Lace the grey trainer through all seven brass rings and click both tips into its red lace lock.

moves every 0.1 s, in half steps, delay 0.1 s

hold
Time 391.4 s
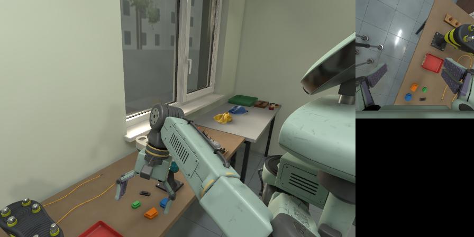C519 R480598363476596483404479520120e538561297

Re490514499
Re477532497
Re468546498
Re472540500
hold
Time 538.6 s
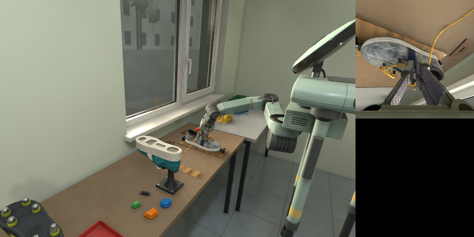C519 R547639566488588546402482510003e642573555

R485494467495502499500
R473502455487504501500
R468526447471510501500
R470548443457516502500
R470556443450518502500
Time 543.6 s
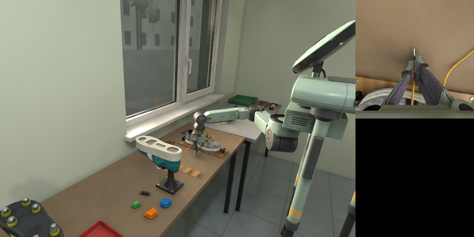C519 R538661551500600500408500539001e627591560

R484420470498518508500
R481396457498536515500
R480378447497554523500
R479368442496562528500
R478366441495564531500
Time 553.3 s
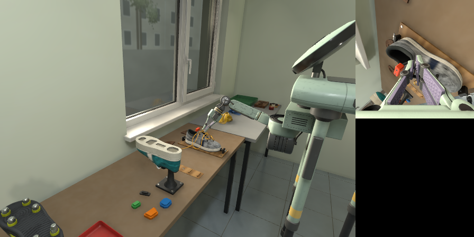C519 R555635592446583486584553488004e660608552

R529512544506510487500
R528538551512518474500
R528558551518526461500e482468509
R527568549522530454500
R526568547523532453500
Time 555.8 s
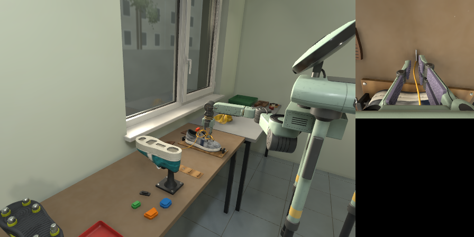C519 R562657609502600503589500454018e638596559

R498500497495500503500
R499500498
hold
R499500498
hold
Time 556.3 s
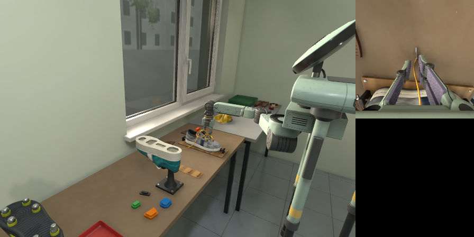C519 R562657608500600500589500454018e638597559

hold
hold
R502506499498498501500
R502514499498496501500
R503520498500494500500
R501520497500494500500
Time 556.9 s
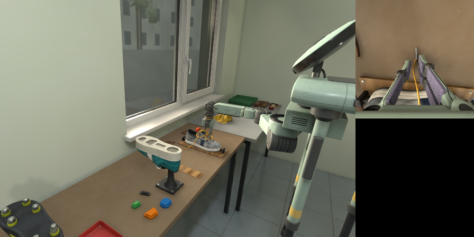C519 R562660608500600500590500456018e638598559

R502512499500496500500
R502506499500498500482
R500502500
R500504500
R500504500
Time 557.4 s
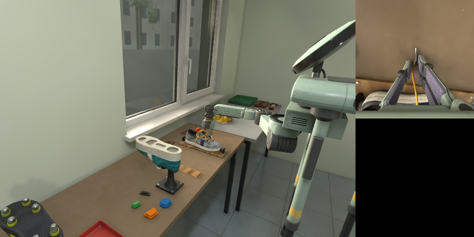C519 R562662608500600500591500458008e638599559

hold
R500502500
hold
hold
hold
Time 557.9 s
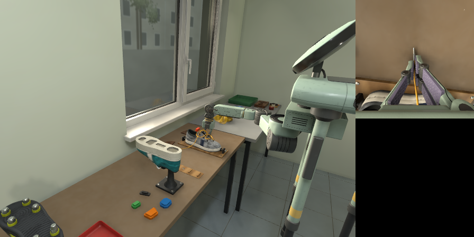C519 R562662608500600500591500458002e638599559

R500488500
R500472500
R503442501501500502500
R508418502503502505500
R519392505505504516500
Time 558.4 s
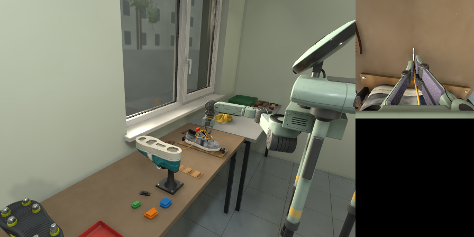C519 R563652608498600501591502458002e640594559

R530378508507506524500
R537366511509506530500
R537364511510506532500e573470475
R537364511510506532500e564478475
R537368511510506532500
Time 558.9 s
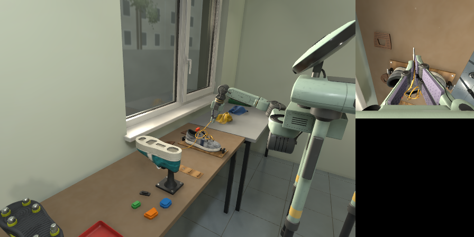C519 R572618610474596510584527454002e658585553

R535366512510506532500
R535366512510506532500
R535368512510506532500
R537370511510508532500
R537366511506508534500
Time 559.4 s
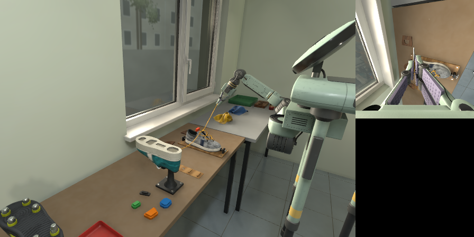C519 R579586612450585519571552454002e668579547

R533372508501510537500
R512422497483514541500
R489476486464516545500
R513494499506496494500 B500500500
R523494507523490477500
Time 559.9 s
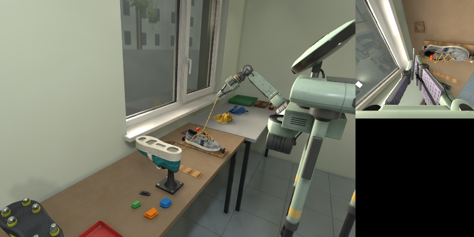C519 R578577610434574512557560444002e669582547

hold
hold
hold
hold
hold
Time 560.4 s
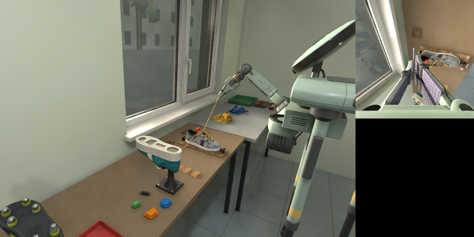C519 R578577609440578515564559450002e668579547

hold
R504492502495504508500
R492502495485506514500
R476522487470508523500
R459542478454508532500
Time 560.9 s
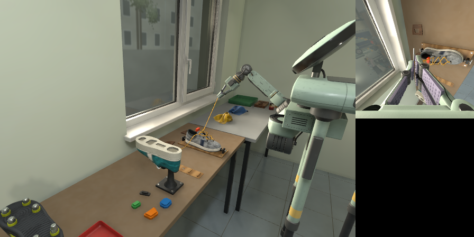C519 R576578608433574509557558442002e668583548

R447560471444508538500
R443564467440508541500
R442564465439510542500
R441560468441510542500
R441560468441510542500
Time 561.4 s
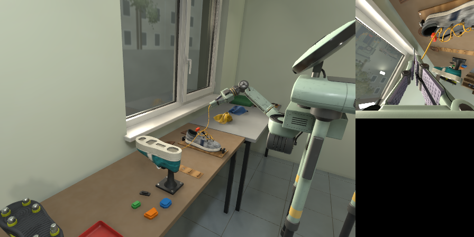C519 R562594600411543485532537413002e667611548

R443562467440508543500
R446560469443508541500
R452560471447508536500
R462556476463506524500
R475552482479504515500
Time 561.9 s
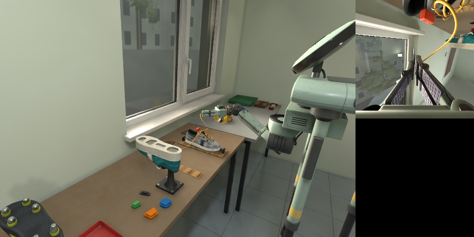C519 R549609592402503481519501402002e661641539

R486544488
R492536491
R497524495
R498516497
R499508498
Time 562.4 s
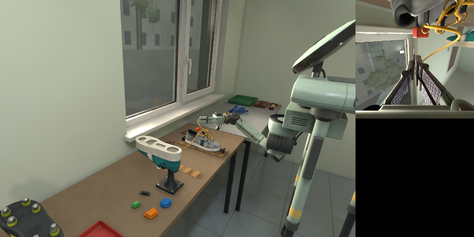C519 R546618590402499482518499402002e660648535

R499504498
R500502500
R500502500
hold
hold
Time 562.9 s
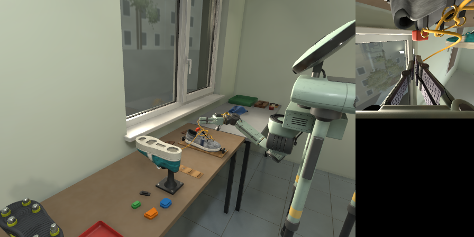C519 R546618590402500482518499402002e660648534

hold
hold
hold
R500498500
hold
hold
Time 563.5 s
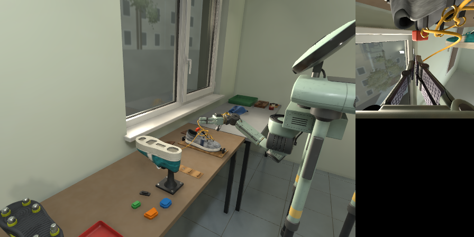C519 R546618590402500482518499402002e660648535

hold
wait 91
R498504497
R498510492497498499500e495512496
R498512492
R497508495
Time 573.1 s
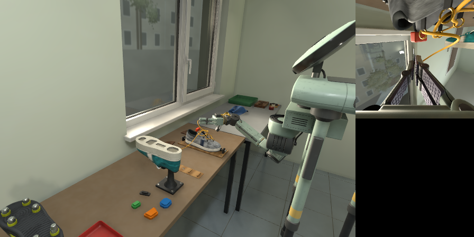C519 R546620589402499481519497402002e659650534

R498504497
R498504497
hold
hold
hold
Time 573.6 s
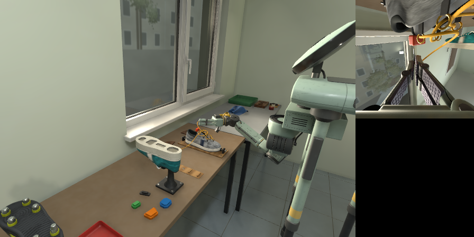C519 R545620588402500481519497402002e659650533

hold
hold
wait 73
R502504499
R502506499
R502510499
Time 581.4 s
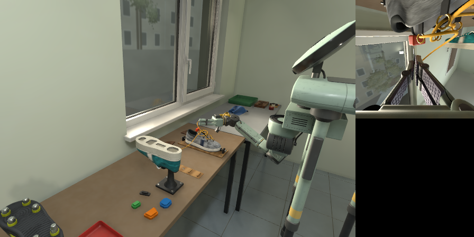C519 R546621588402500481519497402002e659651533

R500510500
R500512500
R500512500
hold
hold
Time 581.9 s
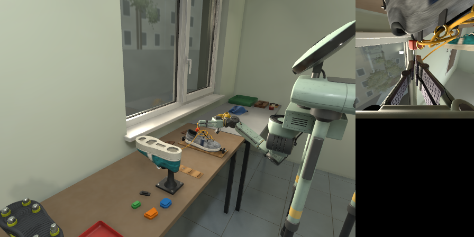C519 R546623588402499481519498402002e659652532

hold
R498512501
R498520501
R498528501
R501530502
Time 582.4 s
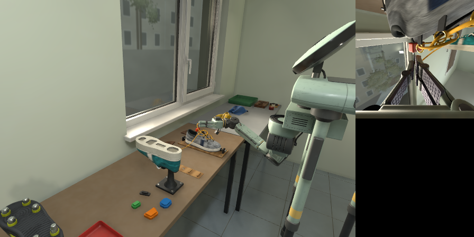C519 R545624588402498481519498402002e658653532

hold
hold
R501512502
R501506502
R501500502
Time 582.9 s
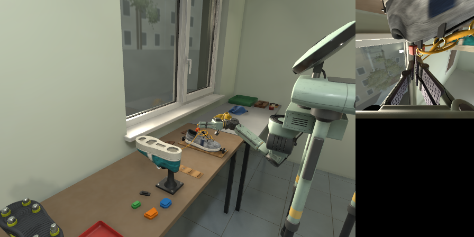C519 R545626588402498481519498402002e658653531

R501496502
R501494502
hold
hold
hold
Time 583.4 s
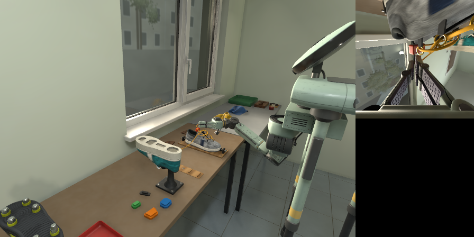C519 R545625588402500481519497402002e659652532

R503498501500500500513
R503500501
hold
R500502500
R511500503
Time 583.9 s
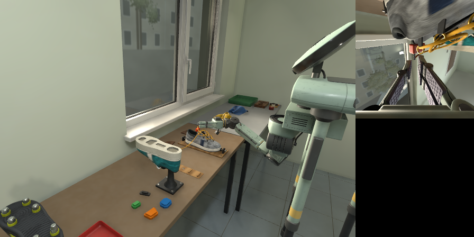C519 R546625588402500481519497402015e659652532

R523498507501500497500
R540494520502500485500
R552492532506500471500
R557488540509500457500
R555486541511500452500
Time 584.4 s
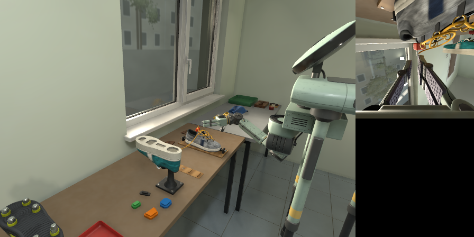C519 R556623594403518481519497402015e666640537

R545486536509500453500
R535488528509500460500
R524490521508500470500
R517492513504500479500
R510496508502500487500
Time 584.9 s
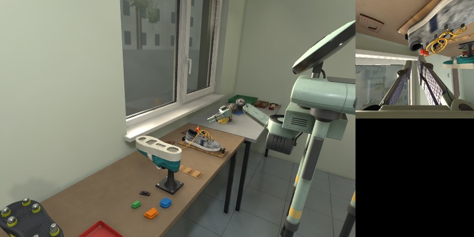C519 R565620601414548483518498402015e670619544

R506498506502500492500
hold
R501500502501500497500
R501500502
hold
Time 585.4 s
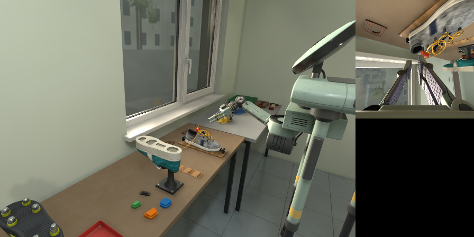C519 R566620602416552484518498402015e670616545

hold
R500488500
R500472500
R498446497503498498500
R494430494509498492504
R481430484528494481500
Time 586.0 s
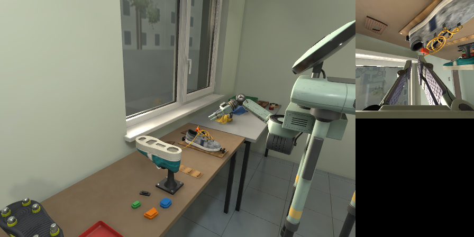C519 R566612602417553484519499402015e670610546

R468448470545490470500e491416512
R458466462558486460500e489408509
R457478460565486456500e484398508
R456484459568484454500e476394503
R454484458566480455496
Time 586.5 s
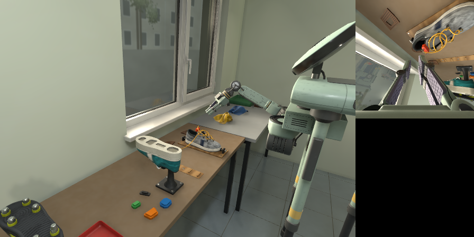C519 R557601594439579507533534412019e666585549

R449496458566472455500
R448502464561466458500
R443516464555454460500
R441526468546446460500
R434542472536436462500
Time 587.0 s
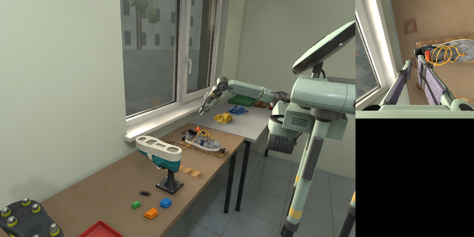C519 R543602584463585538572552454015e652566550

R433552475526430466500
R435560478518426468500
R438560479515424467500
R438560479511424468500
R438560479509424469500
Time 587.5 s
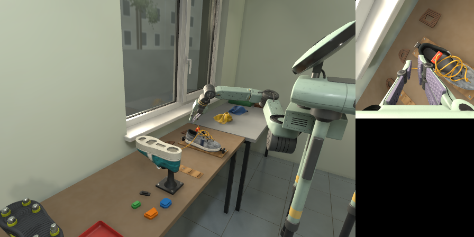C519 R526616578466588534594528519015e635570555

R438562479506422471500
R441560479503422470500
R444558480501422471500
R444558480499422471500
R441560479499420471500
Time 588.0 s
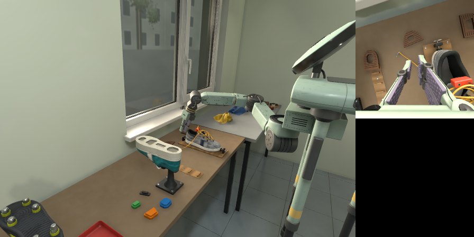C519 R511632573475596515564505577015e613578557

R444558480497420472500
R444558480496422470500
R450556483495428473500
R460560484497444479500
R477558493500464488500
